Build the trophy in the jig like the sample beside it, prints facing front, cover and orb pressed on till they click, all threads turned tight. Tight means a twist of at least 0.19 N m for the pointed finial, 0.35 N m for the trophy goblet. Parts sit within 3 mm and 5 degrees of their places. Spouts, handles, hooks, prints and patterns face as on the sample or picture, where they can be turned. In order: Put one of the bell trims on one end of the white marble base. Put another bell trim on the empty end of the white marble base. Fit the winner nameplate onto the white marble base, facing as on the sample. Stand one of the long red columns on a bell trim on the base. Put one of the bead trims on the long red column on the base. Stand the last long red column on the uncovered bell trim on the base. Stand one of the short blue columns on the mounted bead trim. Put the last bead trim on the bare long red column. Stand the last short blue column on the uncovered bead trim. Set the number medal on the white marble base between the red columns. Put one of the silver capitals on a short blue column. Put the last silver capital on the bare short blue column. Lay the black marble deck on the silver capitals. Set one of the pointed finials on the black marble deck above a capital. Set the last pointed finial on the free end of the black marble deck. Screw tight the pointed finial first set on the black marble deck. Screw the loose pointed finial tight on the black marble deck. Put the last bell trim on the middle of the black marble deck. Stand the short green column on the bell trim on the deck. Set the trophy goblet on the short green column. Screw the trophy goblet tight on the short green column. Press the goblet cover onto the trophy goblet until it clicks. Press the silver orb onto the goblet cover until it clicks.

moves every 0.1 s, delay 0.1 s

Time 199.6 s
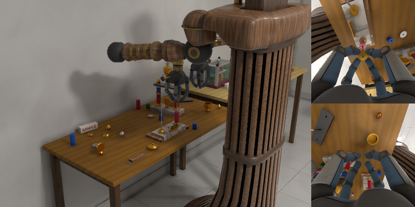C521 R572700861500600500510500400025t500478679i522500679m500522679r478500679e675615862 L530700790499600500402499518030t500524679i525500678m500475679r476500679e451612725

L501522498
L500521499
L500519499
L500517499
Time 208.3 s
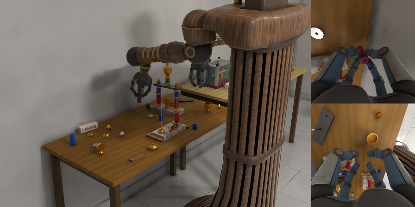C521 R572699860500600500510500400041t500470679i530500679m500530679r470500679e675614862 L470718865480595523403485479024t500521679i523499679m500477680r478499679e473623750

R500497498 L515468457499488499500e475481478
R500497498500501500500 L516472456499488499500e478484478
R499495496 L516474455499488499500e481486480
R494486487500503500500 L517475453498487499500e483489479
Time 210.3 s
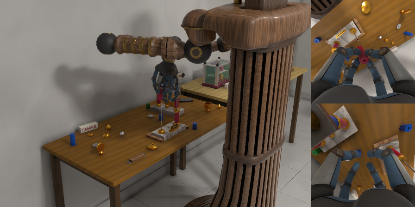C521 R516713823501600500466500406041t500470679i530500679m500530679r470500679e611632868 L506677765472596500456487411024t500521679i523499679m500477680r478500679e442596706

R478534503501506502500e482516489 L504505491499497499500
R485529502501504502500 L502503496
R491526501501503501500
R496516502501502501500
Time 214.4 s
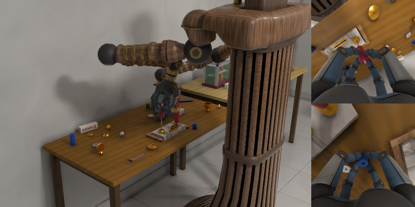C521 R506742825500600500457500410024t500479679i522500680m500522680r478500679e602648859 L507705762473596499459487410024t500521679i523500679m500478680r478499679e443611706

Rr505500498 L500527499e503514501
L501525499
L501522499
L501516499
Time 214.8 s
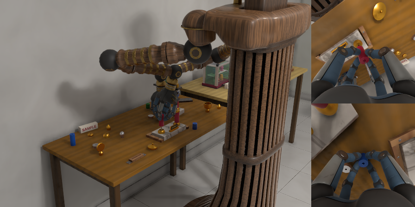C521 R506742825500600500457500410024t500479679i522500679m500522680r478500679e602648859 L507718762473596499459487410024t500521679i523500679m500478680r478499679e444618707

L501510499
L500505499
hold
L501500499
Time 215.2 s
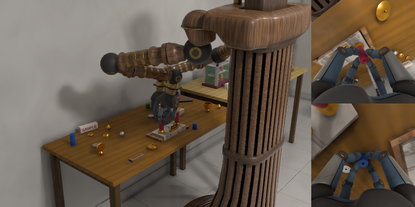C521 R506742825500600500457500410024t500479679i522500679m500522680r478500679e602648859 L507723762473596499459488410024t500521679i523500679m500478680r478499679e445622707

Lt500496498i495499497m500508496r504500498
hold
R500498500 L500500499t500498499i498500499m500504498r502500499
R500497499 Lt500499500i500501500m501500500r501500500
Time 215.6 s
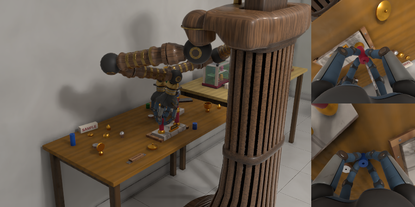C521 R506742825500600500457500410024t500479679i522500679m500522680r478500679e602648859 L507723762473596499459488410024t500521679i523499678m500478680r478500679e445622707

R501496499 Lt500501500i501500500m500499500r499500500
R501496499 Lt500502500i502500500m500498500r498500500
R500496500 L501496499t500503500i503500500m500498500r497500500
R500496499 L501489499t500503500i503500500m500497500r497500500
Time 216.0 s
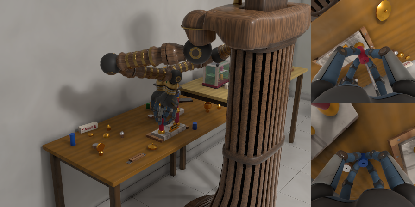C521 R506741825500600500457500410024t500479679i522500679m500522680r478500679e602647859 L507723762473596499459488410028t500523679i525500679m500476680r476500679e445622707

R501490498500498500500e497492503 L500479499t500505500i505500501m500495500r495500500
R502480497500495500500 L500467499500499500500i503500500m500496499
R504470495500492500500 L500457499500498499500t500503499r498500500e493474495
R507464491500490500500 L500453499500498498500e493472493
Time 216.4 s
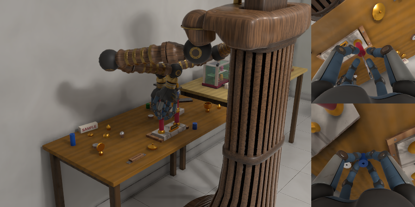C521 R507735824500600500462500408024t500479679i522500679m500522680r478500679e602644861 L507712762474597499460488409037t500528679i529500679m500472679r472500679e444617706

R509462487500488500500 L501455499500498498500e494474493
R511462483500487499500 L501462499500498499500
R512463481500486499500 L497470500500498499500t500504500i504500500m500496500r495500500
R514465479500486499500 L491479501500498499500
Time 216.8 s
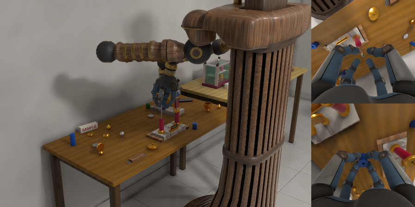C521 R511718818500600500480500402024t500479679i522500679m500522680r478500679e603635865 L507694762476597499462490408038t500529679i529500679m500471679r472500679e441606704

R515467478500486500500 L479487501500498498500
R515468476500485500500e496480505 L466495501500497498500
R515468475500485499500 L456501501501497498500
R516469475500485499500i495499497m501494497r505501497 L451506502501497497500e493498459
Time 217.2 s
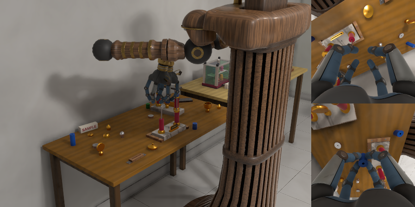C521 R518704809499600501502501400024t500479679i522500679m500522680r478500679e603627868 L496689762479598498466491407046t500533679i533500679m500467679r467500679e439601694

R517471475499486499500 L449510502501496497500e495498463
R517473475499488499500 L450512502501496498500
R516477477499489499500 L451512503501496498500
R514480480500491499500 L452512503501496498500
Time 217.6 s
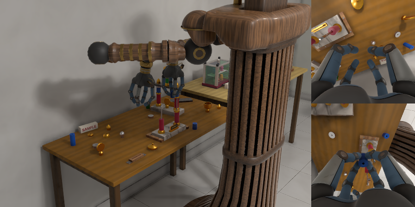C521 R525691798500600501522501402024t500479679i522500679m500522679r478500679e601620869 L473694763484599498470493405046t500533679i533500679m500467679r467500679e436601677

R512485483500493499500 L452515503501496498500e500508482
R510489485499495499500 L452516503501496498500e500507485
R507494489499496500500 L453516502501496498500e501511489
R504500494500498500500 L454517502501496498500e501513492
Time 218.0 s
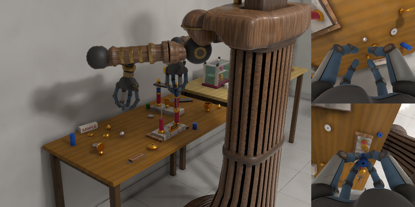C521 R530686791500600500532500405024t500479679i522500679m500522679r478500679e599616869 L452701764489599498476495403046t500533679i533500679m500467679r467500679e436604668

R503502497 L453518503502497498500e501511496
L453519503501497498500
L454520503501496498500
L456521503501496498500
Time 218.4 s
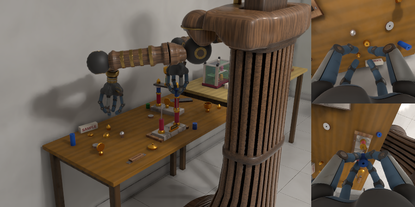C521 R530686790500600500533500406024t500479679i522500679m500522679r478500679e598617869 L430710765494600498481497402046t500533679i533500679m500467679r467500679e437609666

L457523503501496498500
L457525503501497499500e503518515
R501499500500499500500 L461528502501497499500e503517519
L466529503501497499500
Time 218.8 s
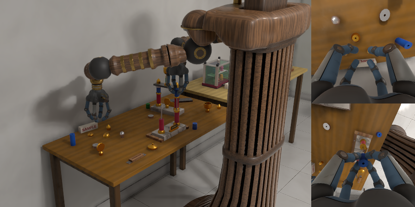C521 R530686790500600500533500406024t500479679i522500679m500522679r478500679e598617869 L411721766498600499486499401046t500533679i533500679m500467679r467500679e438617669

L474528502501497499500
Rm500494497r505500498 L484526502
L492521501501499501500
L498514501
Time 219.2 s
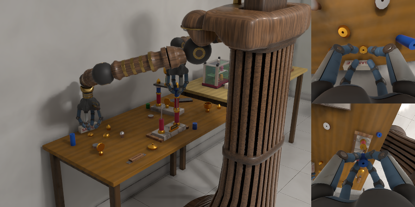C521 R530686790500600500534500406024t500479679i522500679m500522679r478500679e598617869 L400733766501600500490500401046t500533679i533500679m500467679r467500679e440625676

L501506501
hold
hold
L501499500
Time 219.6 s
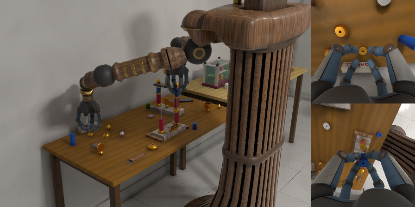C521 R530686790500600500534500406024t500479679i522500679m500522679r478500679e598617869 L400736767500600500490500401046t500533679i533500679m500467679r467500679e441628677

hold
R501501500 L502500500
R501504499 L502502500
R501507499 L501504499
R501509500 L501507499
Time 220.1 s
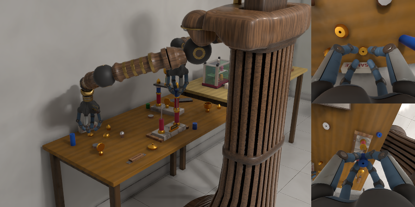C521 R530687790500600500534500406024t500479679i522500679m500522679r478500679e598617869 L400737767500600500490500401046t500533679i533500679m500467679r467500679e441628677

R502508500500500501500 L501509500e502505510
R502507499 L501511500
R501505499 L501510500500500500500
R501504499 L502510500
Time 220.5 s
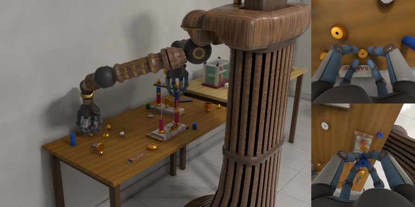C521 R530691790500600500534500406024t500479679i522500679m500522679r478500679e599619868 L399742766500600500490500400046t500533679i533500679m500467679r467500679e442630679

R501503500 L502508500
L501505500
L501502499
hold
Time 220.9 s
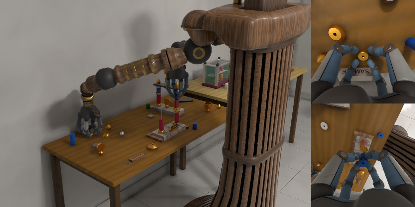C521 R530692790500600500534500406024t500479679i522500679m500522679r478500679e599620868 L400745767500600500490500400046t500533679i533500679m500467679r467500679e442633680

hold
R501503500t500505498i495501498m499494498r505499498 Lt500498500i498500500m500502500r502500500
R501507500 Lt500496500i496500500m500505500r505500500
R501513499
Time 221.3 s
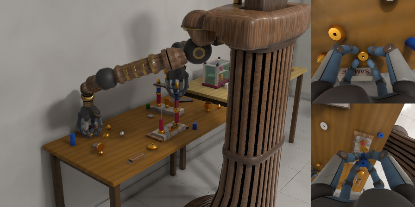C521 R530693790500600500534501406024t500479679i522500679m499522679r478500679e599621868 L400745767500600500490500400044t500532679i532500679m500468679r468500679e442633680

R501518499 Lt500496500i496500500m500505500r505500500
R501521500e500508497 Lt500496500i496500500m500505500r505500500
R501522500 Lt500496500i496500500m500505500r505500500
R501521500 Lt500496500i496500500m500505500r505500500
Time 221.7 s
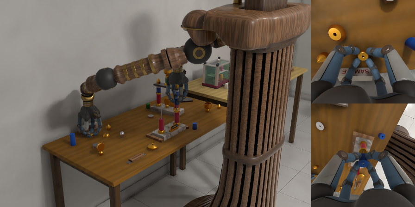C521 R530702790500600501534501406023t500479679i522501679m499522680r478500679e599624867 L400745767500600500490500400033t500527678i527500679m500474679r473500679e442633680

R501519499i495499498m501494497r505501498 Lt500496500i496500500m500505500r505500500
R500514499 L501502499t500499500i499500500m500501500r501500500
R500510500 L501502499t500497498i496500497m500505497r505500497
R501504500 Li496500497
